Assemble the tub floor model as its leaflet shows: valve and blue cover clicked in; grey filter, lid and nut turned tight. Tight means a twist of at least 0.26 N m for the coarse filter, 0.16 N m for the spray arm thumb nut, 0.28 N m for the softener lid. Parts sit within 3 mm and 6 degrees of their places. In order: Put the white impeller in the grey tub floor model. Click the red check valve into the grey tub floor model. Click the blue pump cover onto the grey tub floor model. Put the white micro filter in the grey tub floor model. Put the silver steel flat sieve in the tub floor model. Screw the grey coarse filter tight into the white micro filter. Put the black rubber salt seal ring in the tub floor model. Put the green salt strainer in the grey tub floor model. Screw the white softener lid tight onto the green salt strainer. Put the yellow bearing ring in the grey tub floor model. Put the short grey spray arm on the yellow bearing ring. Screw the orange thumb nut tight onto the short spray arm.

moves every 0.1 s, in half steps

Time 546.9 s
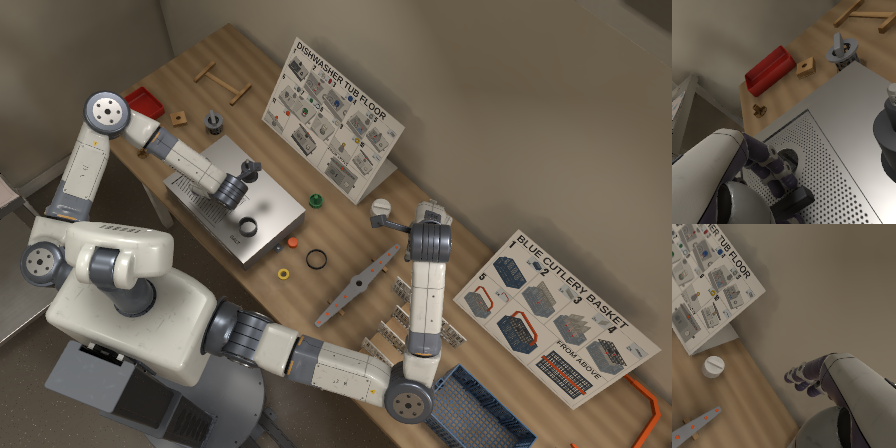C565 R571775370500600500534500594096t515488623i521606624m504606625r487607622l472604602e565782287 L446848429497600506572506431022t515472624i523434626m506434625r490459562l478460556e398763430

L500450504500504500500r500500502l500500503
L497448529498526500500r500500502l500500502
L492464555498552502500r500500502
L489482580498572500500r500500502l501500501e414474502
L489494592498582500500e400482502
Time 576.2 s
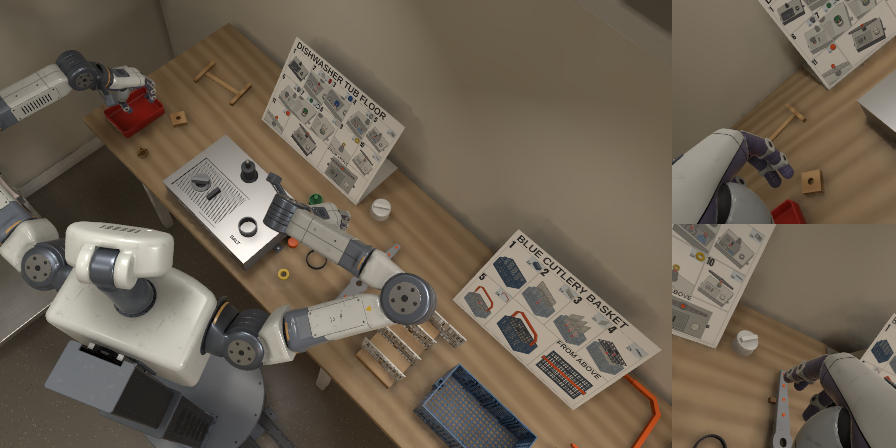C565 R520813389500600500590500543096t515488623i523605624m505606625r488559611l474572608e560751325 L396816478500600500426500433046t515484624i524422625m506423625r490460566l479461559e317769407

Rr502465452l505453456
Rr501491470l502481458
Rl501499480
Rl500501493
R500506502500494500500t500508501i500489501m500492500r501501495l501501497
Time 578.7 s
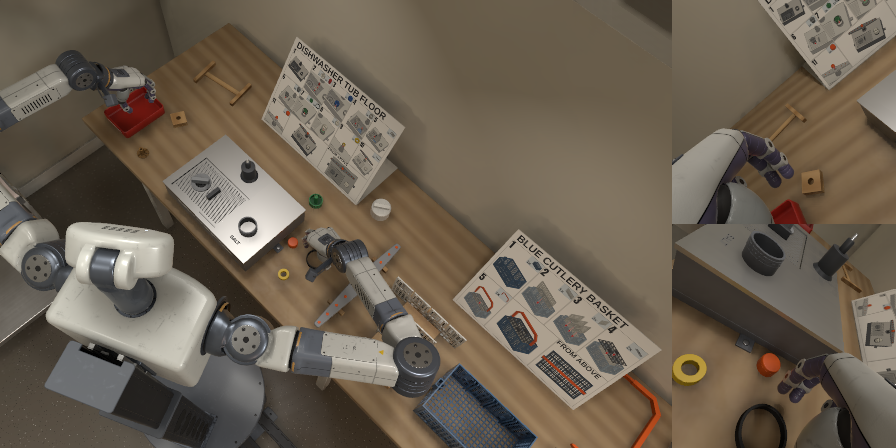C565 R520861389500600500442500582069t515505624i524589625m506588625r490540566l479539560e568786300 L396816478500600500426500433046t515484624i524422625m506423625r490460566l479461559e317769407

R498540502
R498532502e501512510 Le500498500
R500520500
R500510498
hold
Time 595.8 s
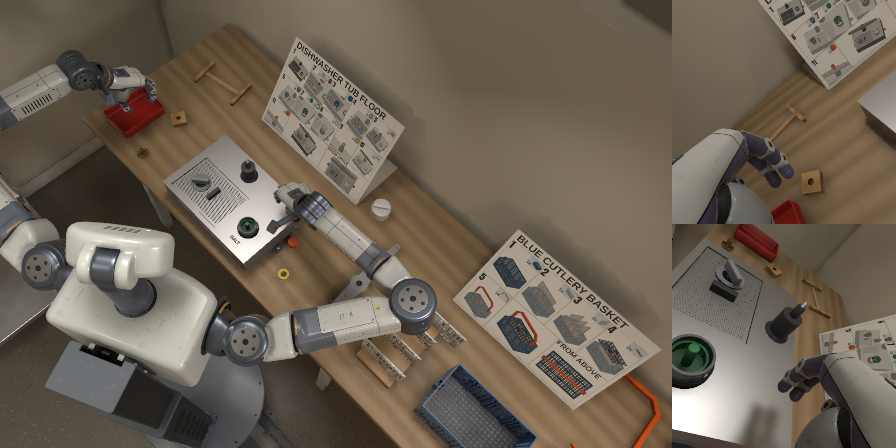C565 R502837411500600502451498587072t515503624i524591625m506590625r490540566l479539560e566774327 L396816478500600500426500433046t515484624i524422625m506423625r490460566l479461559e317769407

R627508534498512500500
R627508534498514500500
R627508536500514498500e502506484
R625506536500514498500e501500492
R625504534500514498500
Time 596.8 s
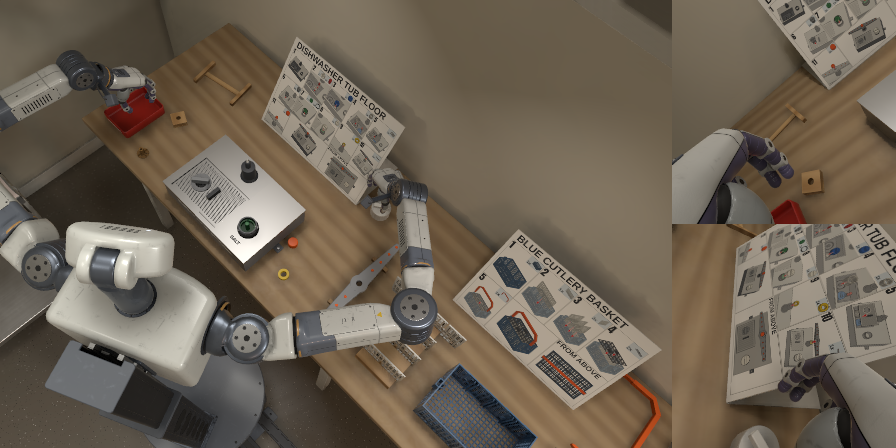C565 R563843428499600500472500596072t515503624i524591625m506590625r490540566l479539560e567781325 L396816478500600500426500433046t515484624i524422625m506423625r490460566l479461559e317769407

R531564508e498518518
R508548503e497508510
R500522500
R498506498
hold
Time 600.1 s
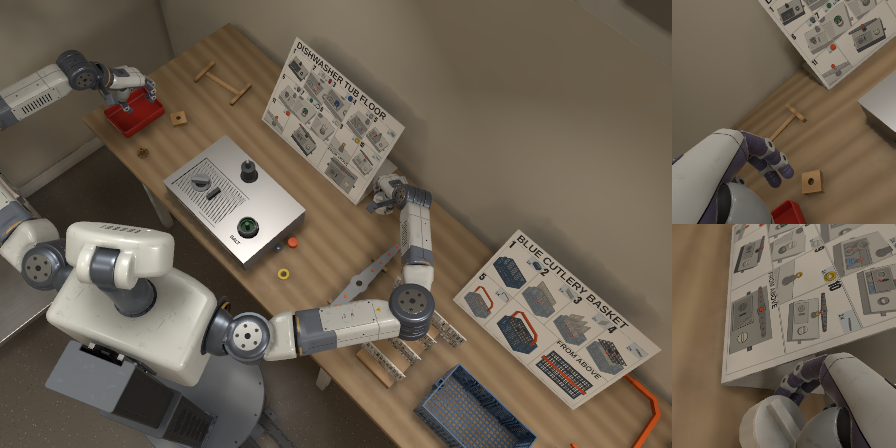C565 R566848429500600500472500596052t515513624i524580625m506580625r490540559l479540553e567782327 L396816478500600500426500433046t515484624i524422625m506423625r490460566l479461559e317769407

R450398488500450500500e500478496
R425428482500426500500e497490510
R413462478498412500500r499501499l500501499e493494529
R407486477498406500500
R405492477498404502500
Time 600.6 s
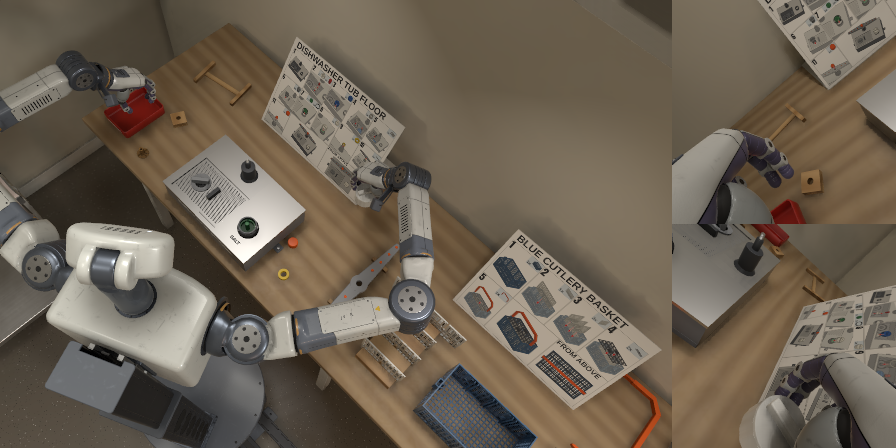C565 R549832424501600500423501564052t515514624i524580626m506580625r490542556l478541551e566779331 L396816478500600500426500433046t515484624i524422625m506423625r490460566l479461559e317769407

R405496477498404502500r500501499l500501500
R404500475498406502500e481498565
R404500475498406502500e478496567
R404498475498404500500e472498574
R405500477498406500500e468498572
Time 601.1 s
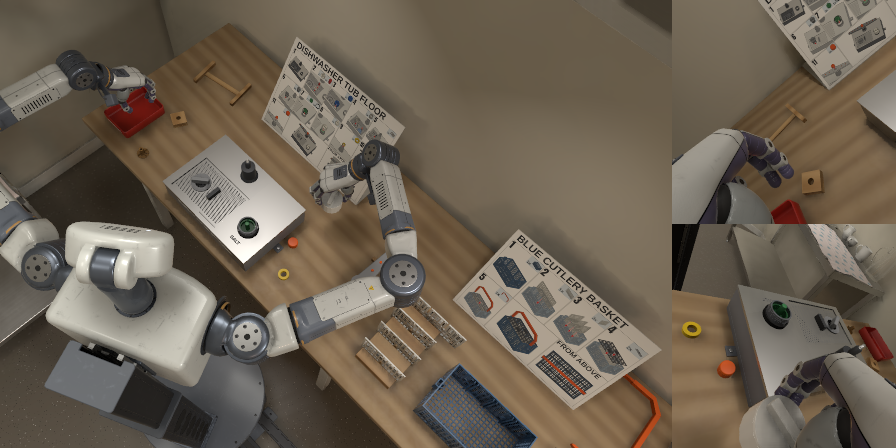C565 R526831418500600500401501487052t515514624i524580626m506580625r490543556l478542551e562779345 L396816478500600500426500433046t515484624i524422625m506423625r490460566l479461559e317769407

R403498477498404500500e462492573
R405498477498406502500e457496578
R407498477498408500500e452498576
R406498475498408500500e448492572
R406496475500408500500e442492573
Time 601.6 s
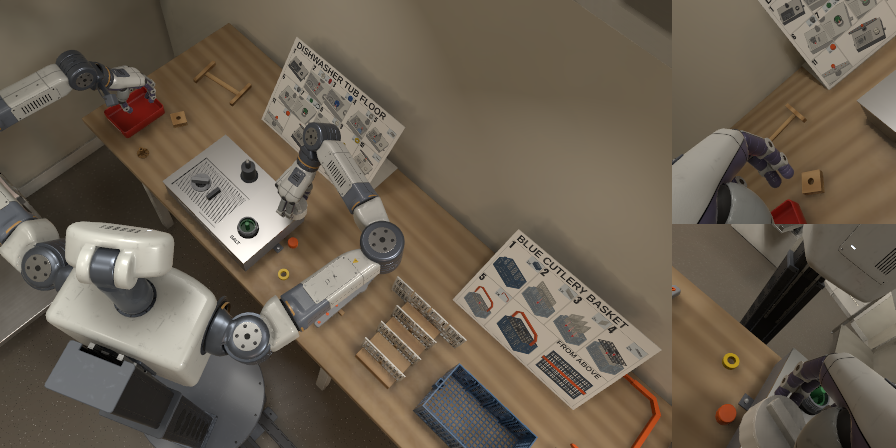C565 R502831412500600500442500419052t515514624i524580626m506580625r490543556l478542551e551778364 L396816478500600500426500433046t515484624i524422625m506423625r490460566l479461559e317769407

R407496477500406500500e434482572
R405496477500406500500e423456569
R409496476498410500500e415442564
R413496478498416500500e410436555
R427504480498428500500e422456543
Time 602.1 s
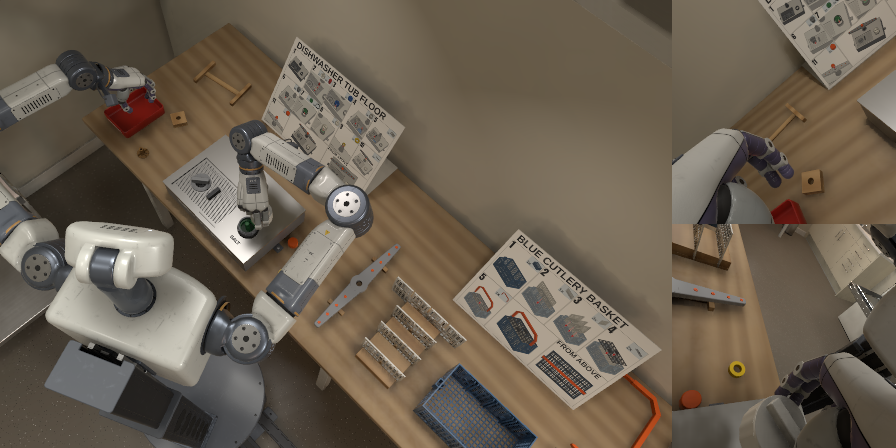C565 R479830406500600500518500402052t515514624i524580626m506580625r490543556l478542551e531767380 L396816478500600500426500433046t515484624i524422625m506423625r490460566l479461559e317769407

R448514486500448500500e445484531
R469518492500468502500e470506520
R487512495e487508510
Re496500502
R500500500500500500500
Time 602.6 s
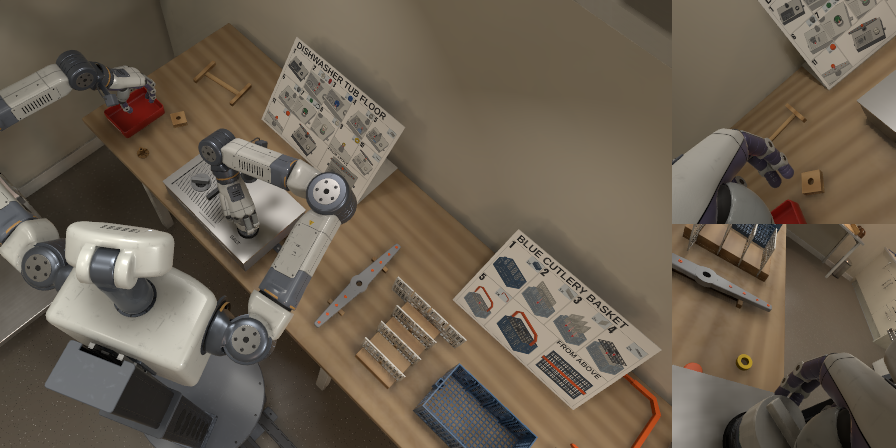C565 R472833404500600500543500410052t515514624i524580626m506580625r490543556l478542551e524766385 L396816478500600500426500433046t515484624i524422625m506423625r490460566l479461559e317769407

hold
R500502500
R500512500
R502522498
R502528498
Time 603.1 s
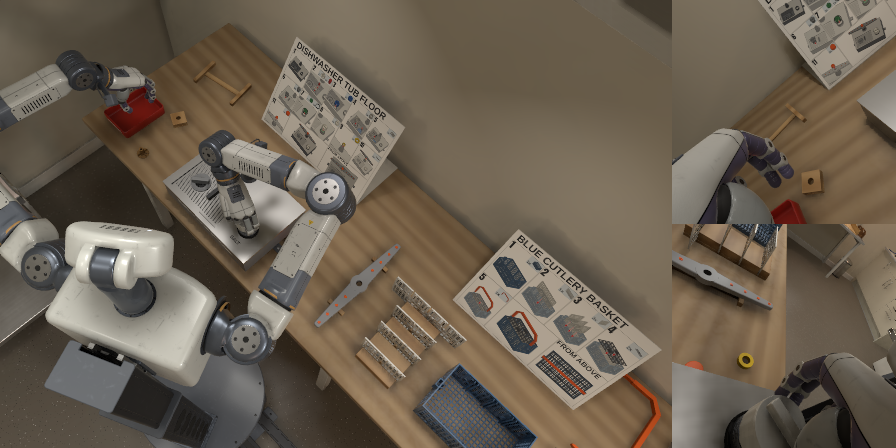C565 R472835404500600500543500410052t515514624i524580626m506580625r490543556l478542551e524767385 L396816478500600500426500433046t515484624i524422625m506423625r490460566l479461559e317769407

R500530498
R500528500
R500524500
R500514500
hold
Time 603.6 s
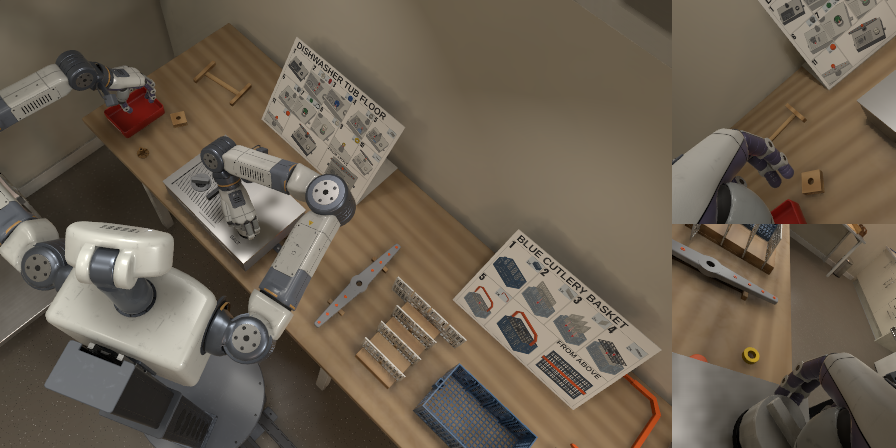C565 R472840403500600500543500410052t515514624i524580626m506580625r490543556l478542551e524771386 L396816478500600500426500433046t515484624i524422625m506423625r490460566l479461559e317769407

hold
hold
R500504500500526500500e507500495
R500504500500554500500
R500504500500586500500e540506477
R500504500500606500500
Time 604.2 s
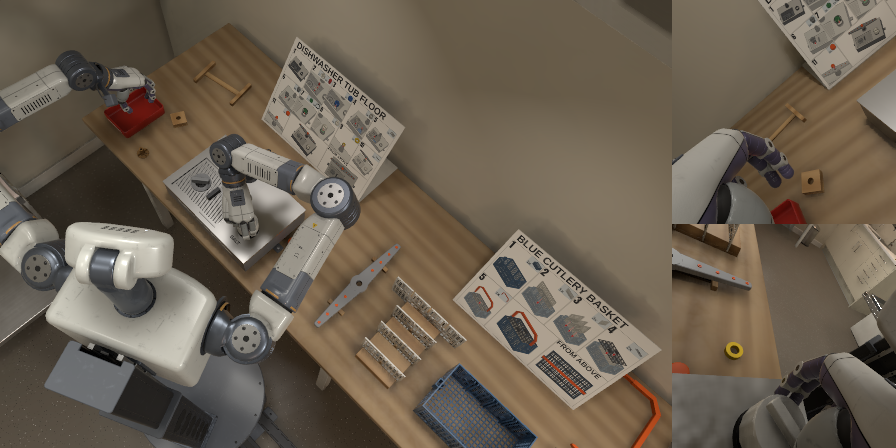C565 R472840403500600500513500401052t515514624i524580626m507580625r490543556l478542551e528771384 L396816478500600500426500433046t515484624i524422625m506423625r490460566l479461559e317769407

R500506500500620500500e569504452
R500506500500622502500
R500504498500624502500e578496428
R500504498500622502500e575490421
R500506498500622502500e565476418
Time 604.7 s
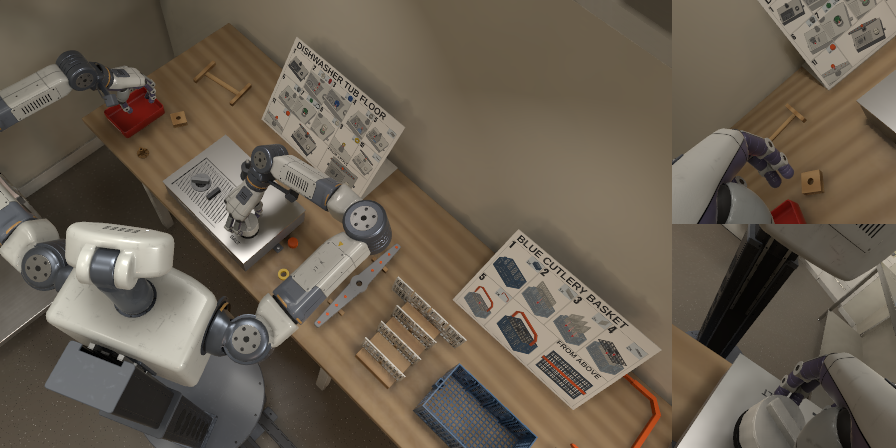C565 R472841403501600500421501439052t515513624i524580626m506580625r490543556l478542551e545770369 L396816478500600500426500433046t515484624i524422625m506423625r490460566l479461559e317769407

R500504498500620502500
R500504500500618502500e538452425
R500504500500612502500
R498504500500584502500
R498504500500552502500
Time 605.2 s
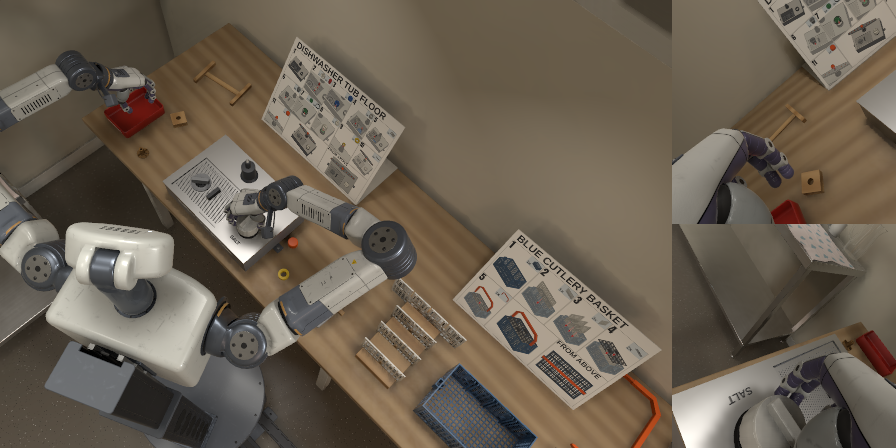C565 R472841403500600500404500527052t515513624i524580626m506580625r490543556l478542551e552757353 L396816478500600500426500433046t515484624i524422625m506423625r490460566l479461559e317769407

R498504500500530500500
R498504500500524500500
R498504500500524500500e468446504
R498504500500524500500
R500504500500522500500
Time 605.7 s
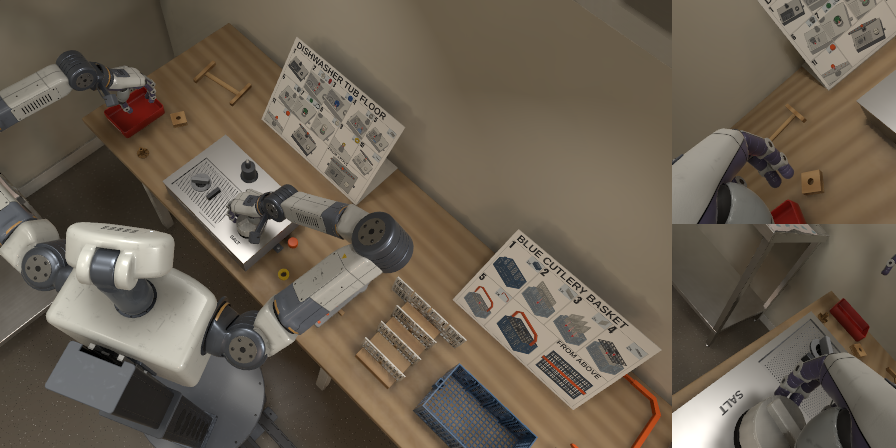C565 R471841403500600500412500548052t514513624i524580626m506580625r490543556l478542551e546745352 L396816478500600500426500433046t515484624i524422625m506423625r490460566l479461559e317769407

R500504500500522500500e453444508
R500504500500524500500e459456507
R500504498500524498500e476474505
R498504496498526500500
R498506498498540500500
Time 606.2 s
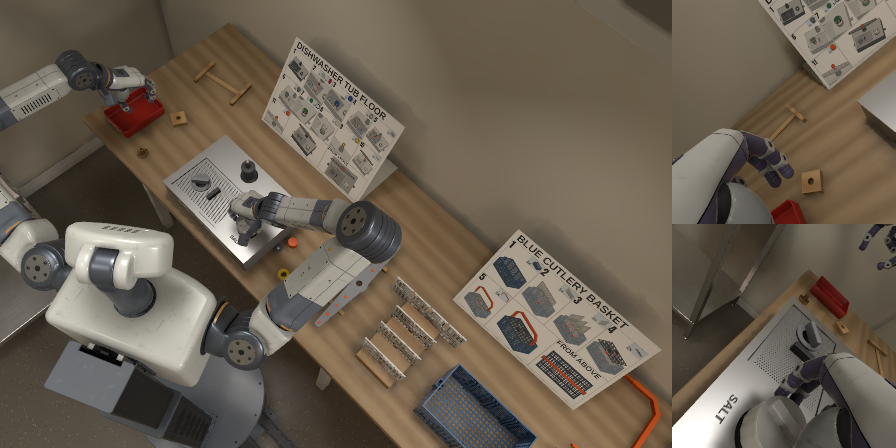C565 R471841403501600500423501564052t512513624i524580626m506580625r490543556l478542551e540738353 L396816478500600500426500433046t515484624i524422625m506423625r490460566l479461559e317769407

R500504500500554500500
R502504500502564500500t507524496i499491499m500490498
R500504500500572500500e517558522
R498504500500590500500
R498504500500606500500e455520578
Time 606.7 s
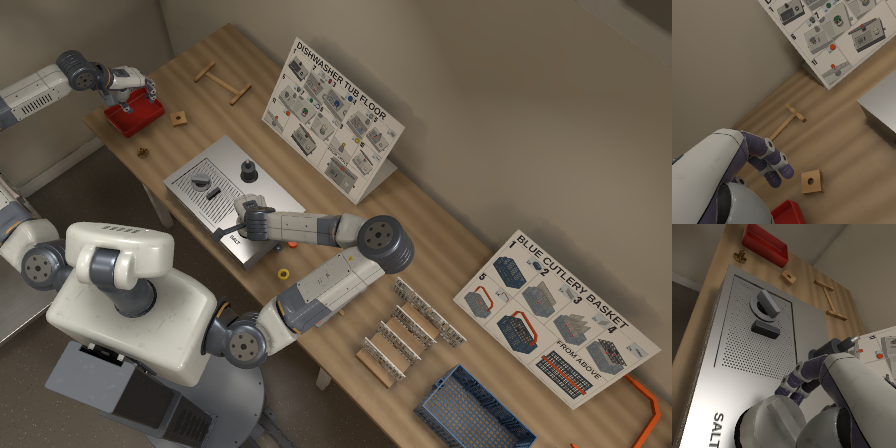C565 R472841403500600499471501596052t515514624i524580626m506581625r490543556l478542551e550755356 L396816478500600500426500433046t515484624i524422625m506423625r490460566l479461559e317769407

R498504502500616500500e425506597
R498504502500620500500
R498504502500622498500e400508596
R498504502500622498500
R498504502500622498500e413518568
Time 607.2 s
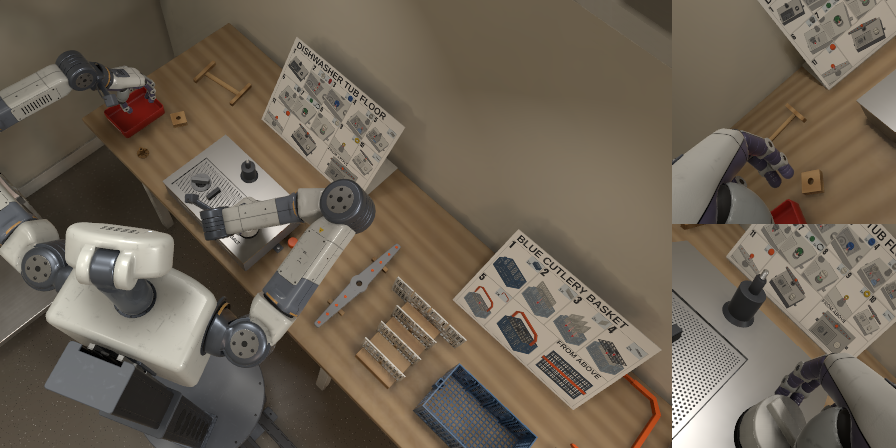C565 R471841403499600500567501574052t515514624i524580626m506580625r490543556l478542551e529757378 L396816478500600500426500433046t515484624i524422625m506423625r490460566l479461559e317769407

R498504502500614498500
R498504502500596498500e450516536
R500504502500570500500e466506520
R500502502500538500500
hold
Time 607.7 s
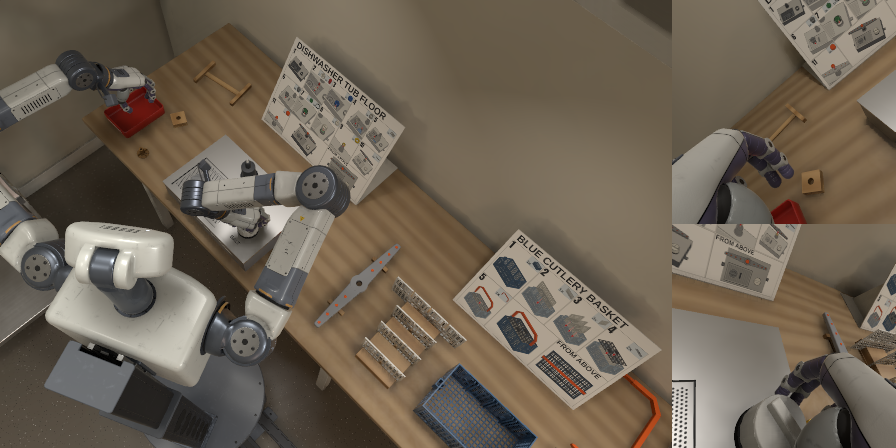C565 R471841403500600500599500513052t515514624i524581626m506581625r490543556l478542551e519760385 L396816478500600500426500433046t515484624i524422625m506423625r490460566l479461559e317769407

R498504502500504500500
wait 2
Rt502520497
Rt501509499i500495499m500495499
Rt500499500i500501500m500501500
Rt500497500i500503500m500502500
R500502500t500496500i500504500m500504500
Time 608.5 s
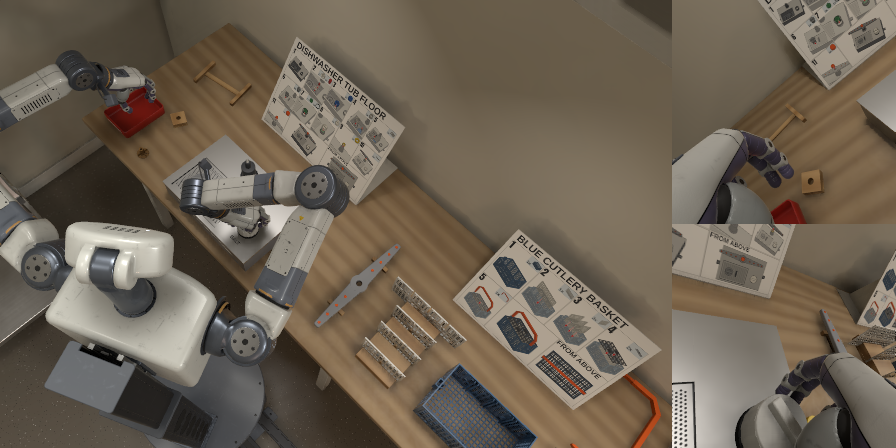C565 R471842403500600500599500511057t515511624i524583625m506583625r490543556l478542551e518760386 L396816478500600500426500433046t515484624i524422625m506423625r490460566l479461559e317769407

Rt500492500i500507500m500507500r500498502l500499501
R500500500t500494500i500504500r500498506l501498505
Rt500497500m500502500r500500505l500499503
Rr500500503l501499505
R500500500500482500500r500500502l501499504
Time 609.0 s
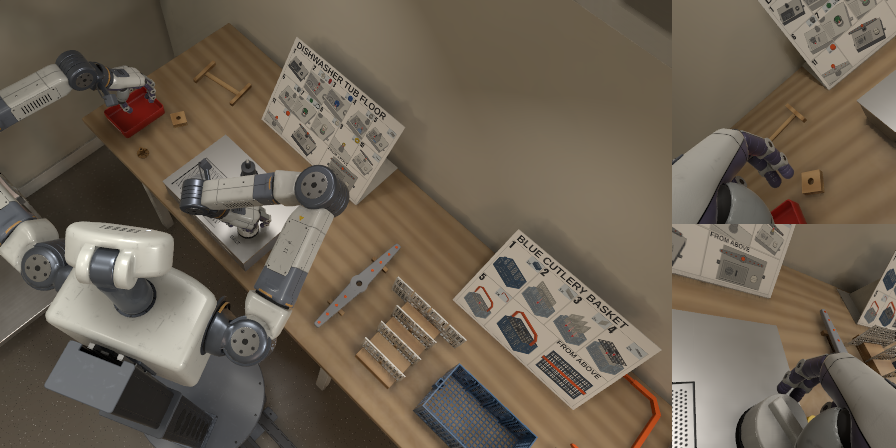C565 R471842403500600500599500512068t515505624i524588625m506588625r490541562l478540556e518760386 L396816478500600500426500433046t515484624i524422625m506423625r490460566l479461559e317769407

R500498500500456500500r500500502
R502496500500424500500r500500502l500500502
R502496498500400500500r500500502l500500501e546472462
R502496498500386500500r500500502
R500496498500382500500e581480434
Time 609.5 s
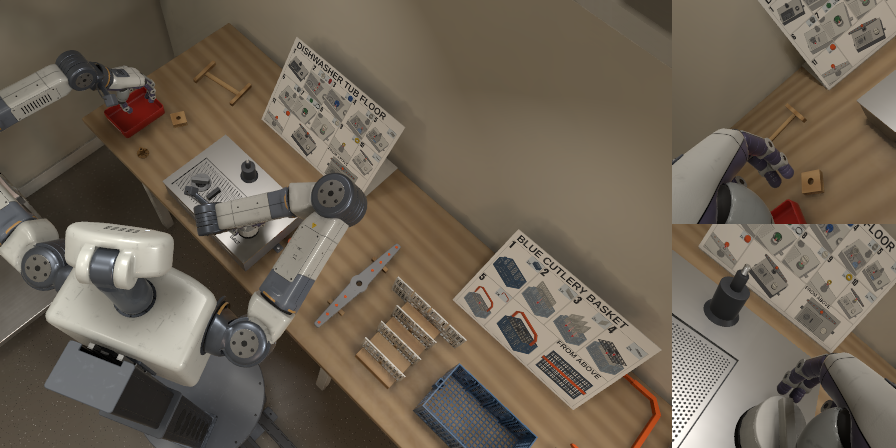C565 R471841403500600500563500578068t515505624i524588625m506588625r490541565l479539559e527756379 L396816478500600500426500433046t515484624i524422625m506423625r490460566l479461559e317769407

R502498500500382500500r500499501
R502500500500380500500r500499501e600500406
R502500500500380502500
R500500498500382502500e571492403
R500500500500398502500
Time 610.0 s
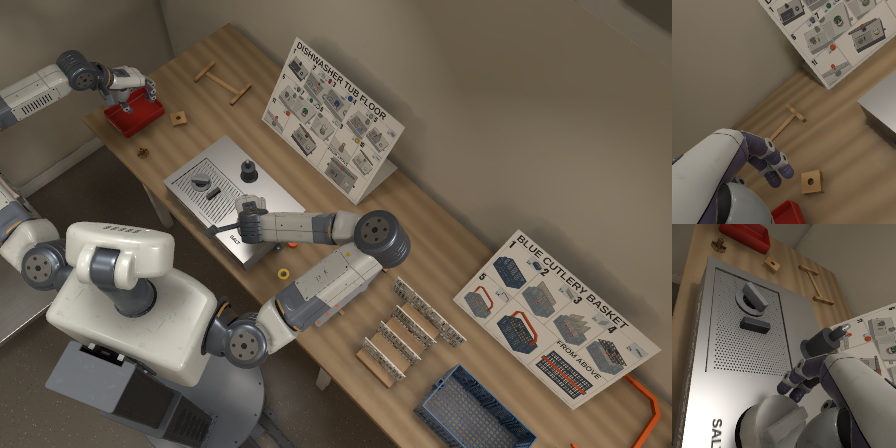C565 R472841403501600499466501594068t515505624i524588625m506588625r490540566l479539559e549755357 L396816478500600500426500433046t515484624i524422625m506423625r490460566l479461559e317769407

R500498502500420502500
R500498502500436502500
R500500500498440502500e457426497
R500500500500448502500e439418509
R501498506502462502500
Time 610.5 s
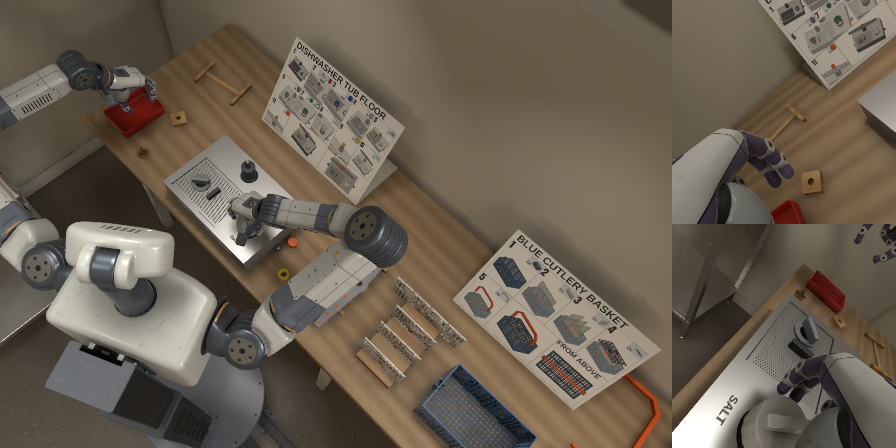C565 R471841403500600499423500564068t515505624i524588625m506588625r490540566l479539559e543741352 L396816478500600500426500433046t515484624i524422625m506423625r490460566l479461559e317769407

R499498506502472500500
R500500504500474500500
R504502500500472500500
R504502500500472500500e549578492
R500500498500472500500
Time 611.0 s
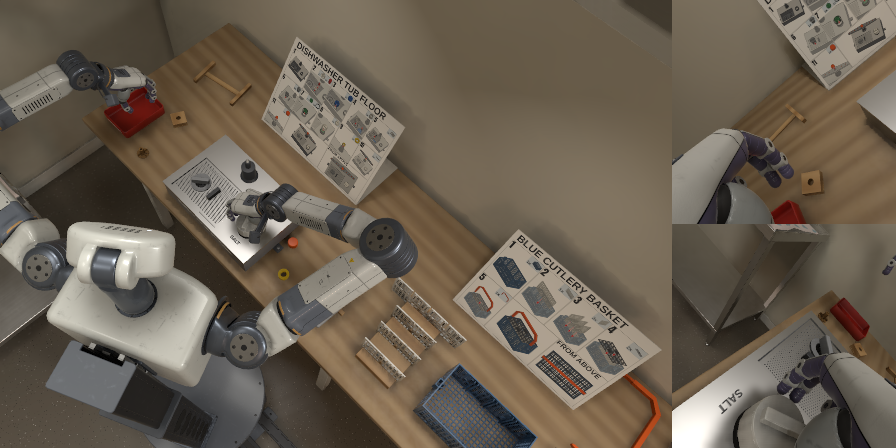C565 R472841403500600500410500544068t515505624i524588625m506588625r490540566l479539559e551752352 L396816478500600500426500433046t515484624i524422625m506423625r490460566l479461559e317769407

R498500498500472500500e528566499
R500500500500472500500e522562501
R500502502500450500500e521586512
R502500502500420500500
R502502500498396500500
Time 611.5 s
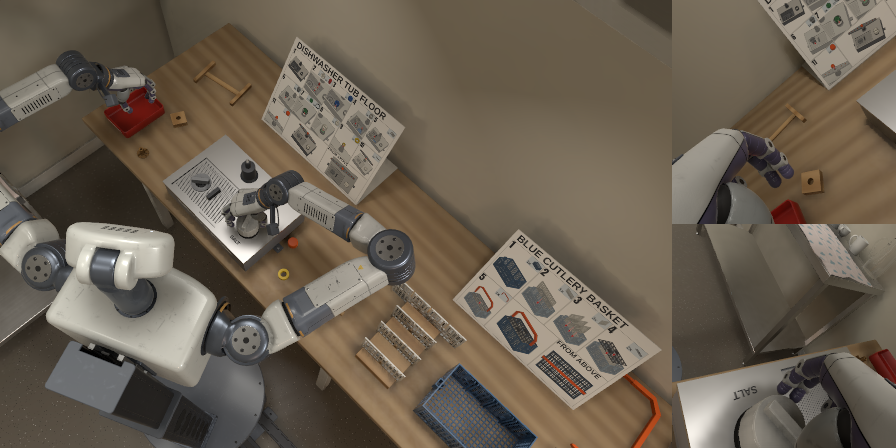C565 R472841403500600500400500499068t515505624i524588625m506588625r490540566l479539559e556771354 L396816478500600500426500433046t515484624i524422625m506423625r490460566l479461559e317769407

R498500500498386500500e460544573
R496500500500380500500
R496500500500378500500e432514586
R498500500500380498500
R500500500500378498500e420494576
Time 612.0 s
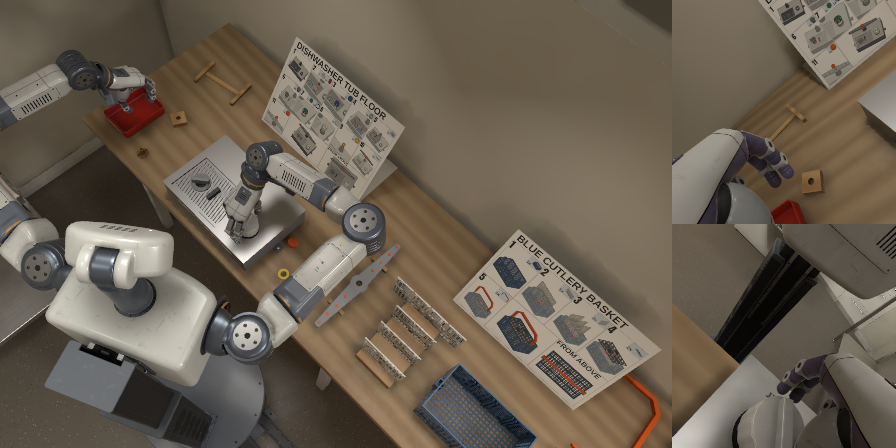C565 R471841403499600500449500414068t515505624i524588625m506588625r490540566l479539559e543779373 L396816478500600500426500433046t515484624i524422625m506423625r490460566l479461559e317768407

R500500502500380498500e419480566
R500500502500378498500
R498500502502390496500e431476544
R500502500502410496500e445462529
R502500500502440496500e460460517
